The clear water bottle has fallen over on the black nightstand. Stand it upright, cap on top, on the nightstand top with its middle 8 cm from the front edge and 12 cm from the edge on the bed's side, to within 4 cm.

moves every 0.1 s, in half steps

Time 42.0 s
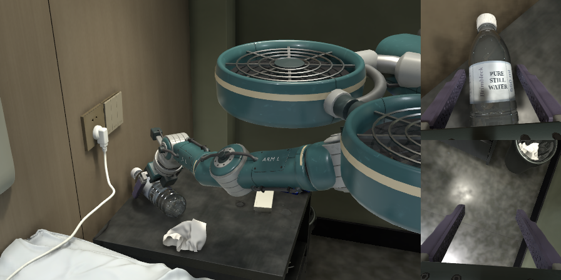C525 R639658549462591515507487599080e698612499 L458672547465578553584500555080e510617470

L499500498500500500460
L500500500500500500460
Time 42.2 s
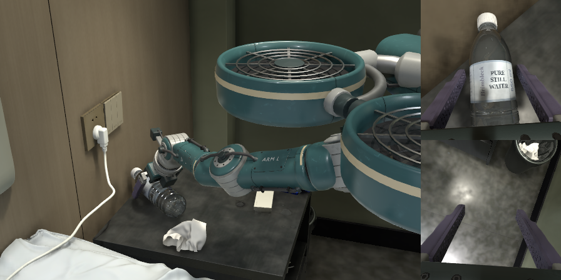C525 R639658549462591515507487599080e698612499 L458673547465578553584500555077e510617470

L500498500500500500460
L500500500500500500460
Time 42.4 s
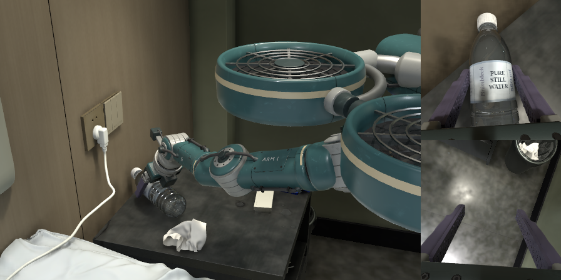C525 R639658549462591515507487599080e698612499 L459672547466578553584500555059e510617470

L499500498500500500460
L499500498500500500490
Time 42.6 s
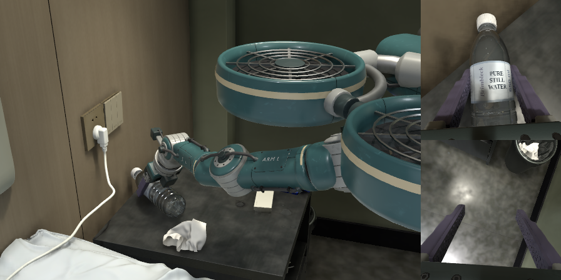C525 R640658549462591515507487599080e698612499 L459672547466578553584500555056e510617470

L499500498500500500490
L499500498500500500490
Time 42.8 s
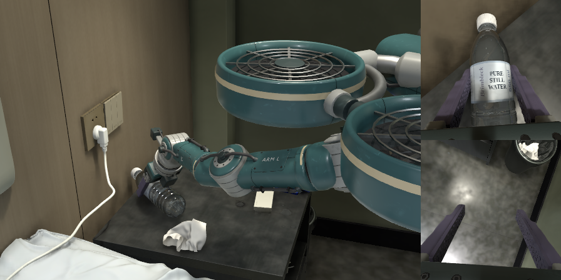C525 R639658549462591515507487599080e698612499 L459672547466578553584500555056e510617470

L499500498500500500490
hold
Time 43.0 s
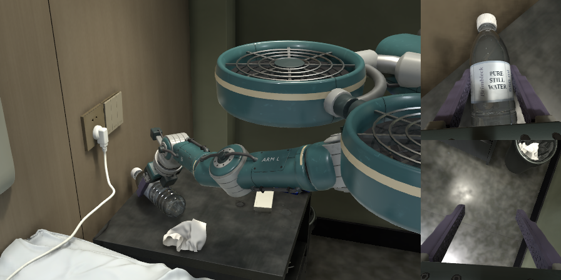C525 R640658549462591515507487599080e698612499 L459672547466578553584500555056e510617470

hold
hold
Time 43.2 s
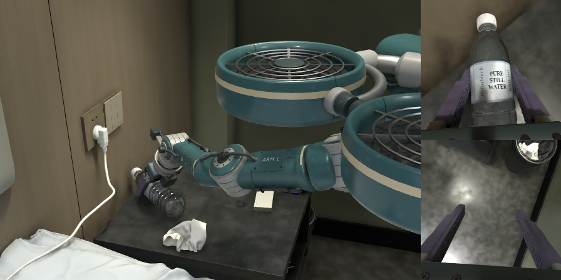C525 R640658549462591515507487599080e698612499 L459672547466578553584500555056e510617470

hold
R499496498 L499496498
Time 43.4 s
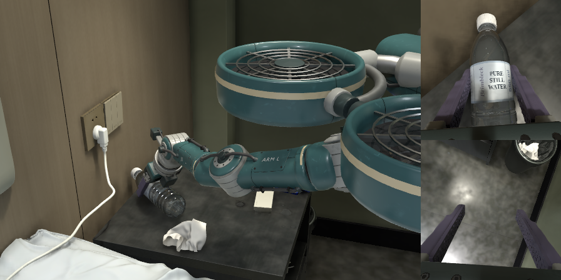C525 R640658549462591515507487599080e698612499 L459672547466578553584500555056e510617470

R499484498e500486500 L499484498e498480501
R499468498e500466500 L498466501e498462501
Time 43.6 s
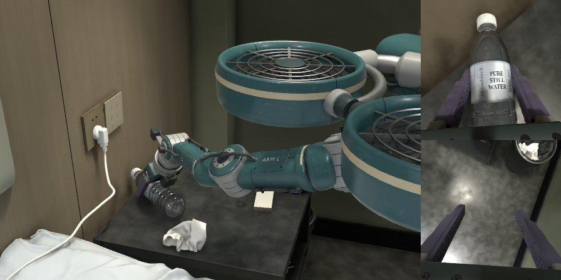C525 R640656549462591515507487599080e698611499 L459672547466578553584500555056e510616469

R498452501e500456500 L498446504e496452498
R499448503e499456503 L499440503e493454493
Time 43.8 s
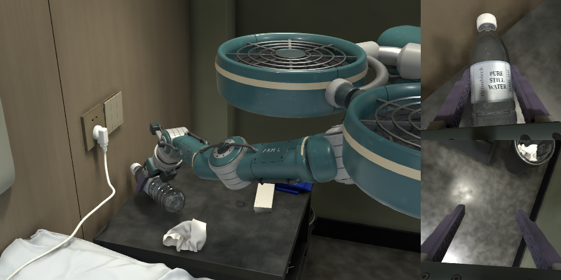C525 R640652549462591515507487599080e698607499 L458667547465577553584500555056e509611469

R499450503e498456501 L501442502e497454495
R498454501e500454500 L500448500e499452498
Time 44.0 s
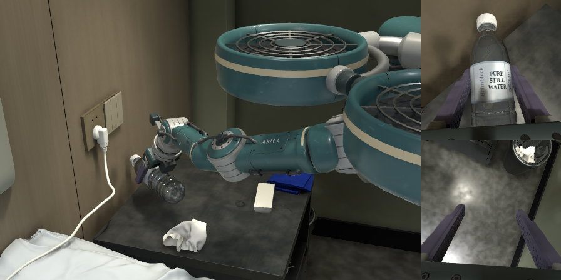C525 R640646549462591515507487599080e698602499 L459661547465577553584500555056e509607469

R498454501e500454500 L500452500e500452500
R498456501e500454500 L498454501e501452502
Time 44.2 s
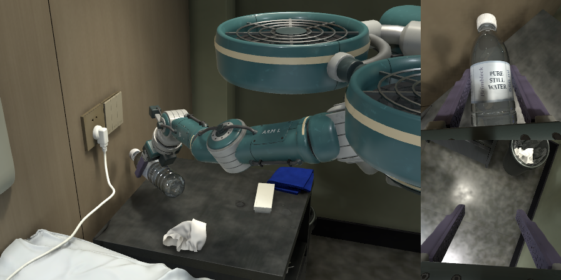C525 R640642549462591515507487599080e698598499 L459657547466577553584500555056e509602469

R498468501e501456497 L498466501e504458507
L498480501e506474508
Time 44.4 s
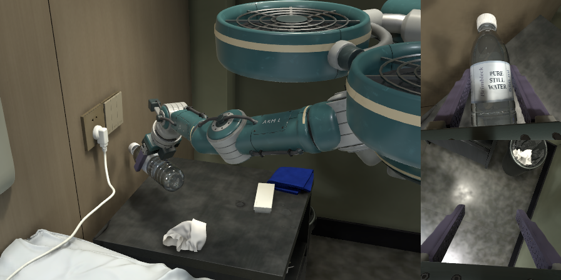C525 R640638549462591515507487599080e698593499 L458653547465577553584500555056e509598469

L500494500e501490504
hold
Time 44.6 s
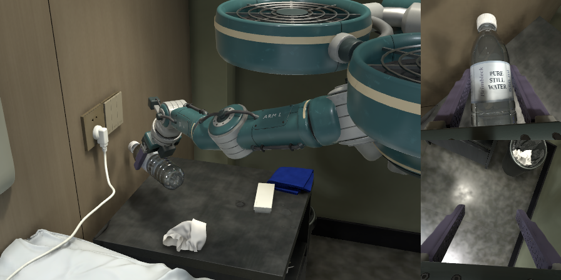C525 R640638549462591515507487599080e698592499 L459653547466578553584500555056e510597470

hold
hold
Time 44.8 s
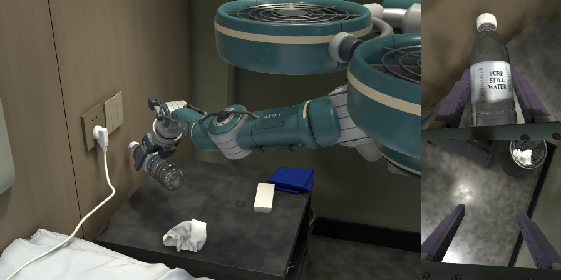C525 R640638549462591515507487599080e698592499 L459653547465577553584500555056e509597469

hold
L506494498502494503500
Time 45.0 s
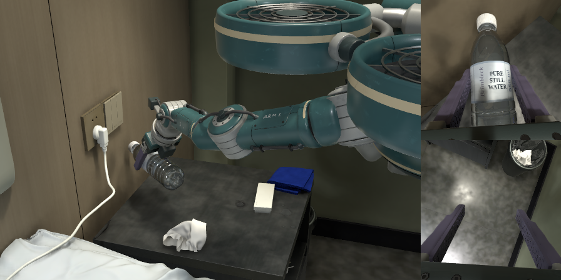C525 R640638549462591515507487599080e698592499 L459653547466577553584500555056e509597469

L517494496506488508500
L524496493511484512500
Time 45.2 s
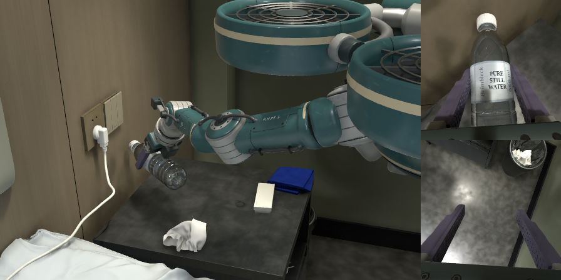C525 R639638549462591515507487599080e698592499 L460652547461575553581501558056e508599466

L525496490515482514500
L527492489518480519500
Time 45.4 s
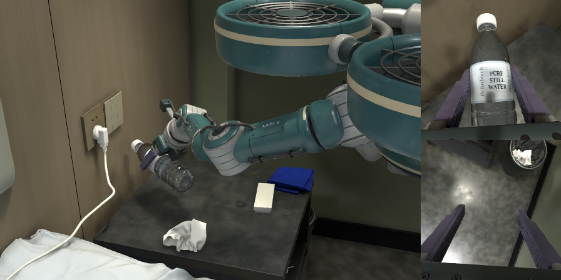C525 R640638549462591515507487599080e698592499 L463652546454571554578503563056e507602461

L528486488517478522500
L532484486520478525500
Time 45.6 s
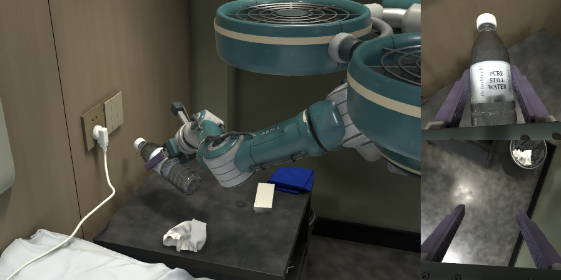C525 R640638549462591515507487599080e698592499 L465651544444563554572505569056e507606458

L534482482520480525500
L539482479521482527500
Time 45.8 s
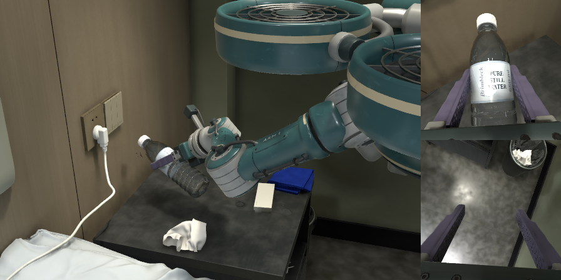C525 R640638549462591515507487599080e698592499 L469650542435554554567506574056e509610455

L541478475521482527500
L544478472520482530500
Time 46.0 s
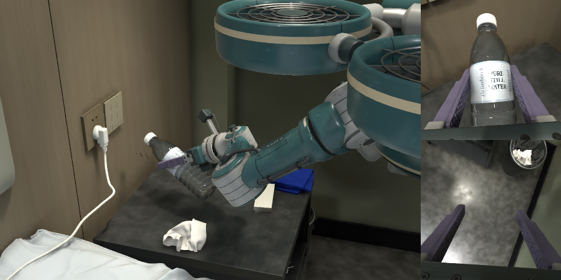C525 R640638549462591515507487599080e698592499 L473648540427543553561507579056e511613453

L547476470519484531500
L551476468519486531500
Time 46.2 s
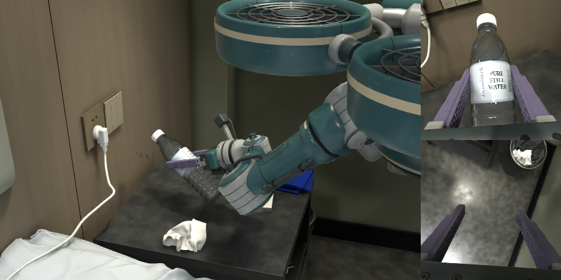C525 R640638549462591515507487599080e698592499 L478645537420532551556508582056e515617453

L556476465519488531500
L556478462518490534500
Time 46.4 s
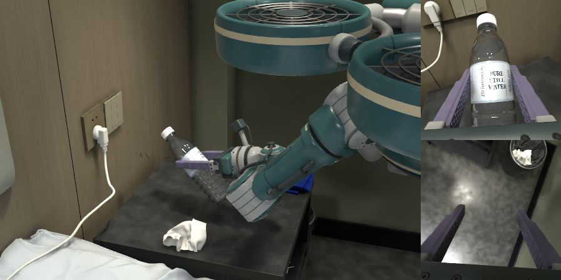C525 R640638549462591515507487599080e698592499 L484643533415520550552508585056e518620452

L558476461519492535500
L558476458519494535500
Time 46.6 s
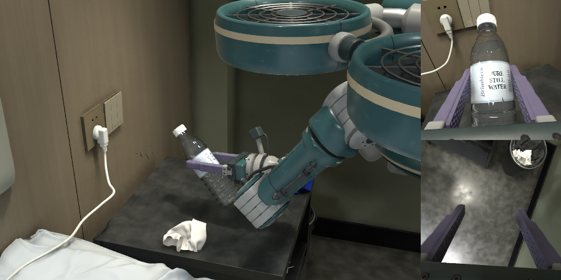C525 R640638549462591515507487599080e698592499 L490641529413506548549508587056e521623451

L560476457520496533500
L560480457520498533500
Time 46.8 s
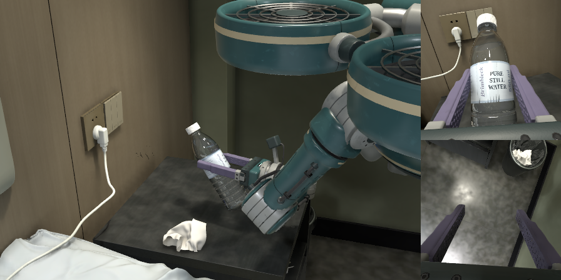C525 R640638549462591515507487599080e698592499 L496639525412493547547507588056e525625450

L558482458521500534500
L559484455521504534500e541526482
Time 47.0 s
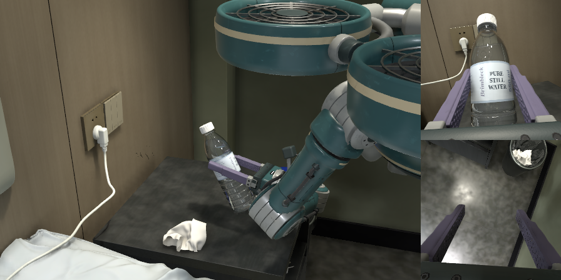C525 R640638549462591515507487599080e698592499 L503637521414479546546506589056e528628449

L556486455521506534500e545526474
L553490454521508531500e546524471
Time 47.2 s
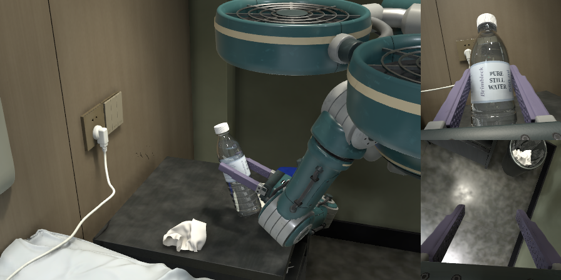C525 R640638549462591515507487599080e698592499 L508636516418466546547505588056e532630446

L550492459523510530500e543518481
L546496461524512528500e539516486
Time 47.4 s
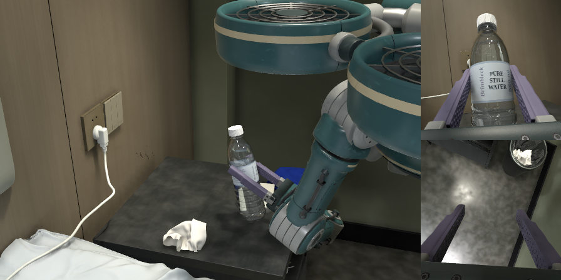C525 R640638549462591515507487599080e698592499 L514635512424454545549503587056e537632444

L542500462521512524500e537512490
L538506460518510519500e537510487
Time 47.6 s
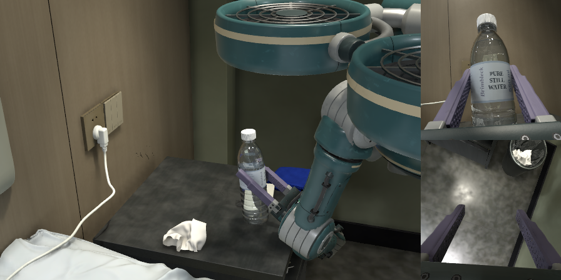C525 R640638549462591515507487599080e698592499 L518635508430444545553501585056e541633443

L534512458512508514500e538510484
L527518462e536508483
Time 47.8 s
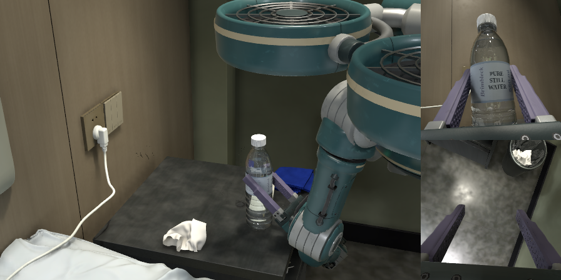C525 R639638549462591515507487599080e698592499 L522637504435438544556500583056e544634442

L520518469e529506485
L508510483e516506492
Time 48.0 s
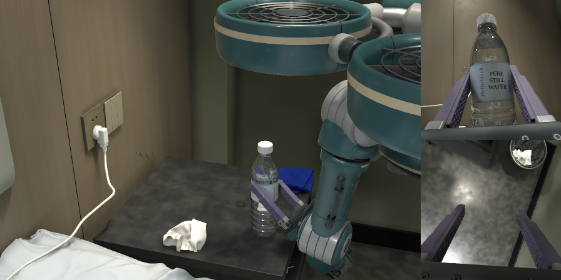C525 R640638549462591515507487599080e698592499 L525639500435438544556501583056e548635440

L501502494
hold
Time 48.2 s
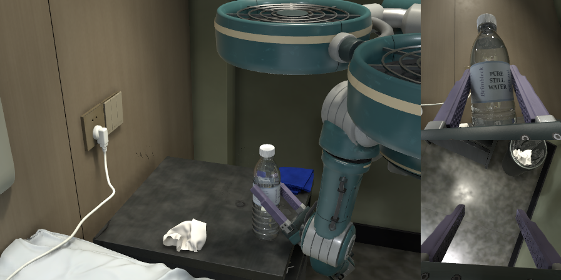C525 R640638549462591515507487599080e698592499 L525639499435438544556500583056e548635439

hold
L498498501501500502500
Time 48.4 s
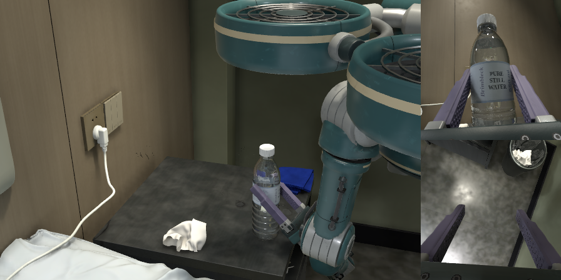C525 R639638549462591515507487599080e698592499 L525639499435438544556500583056e548635439

hold
hold
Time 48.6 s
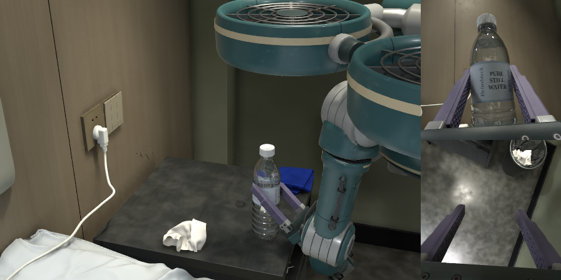C525 R640638549462591515507487599080e698592499 L525639499436437544556500583056e548635440

hold
hold
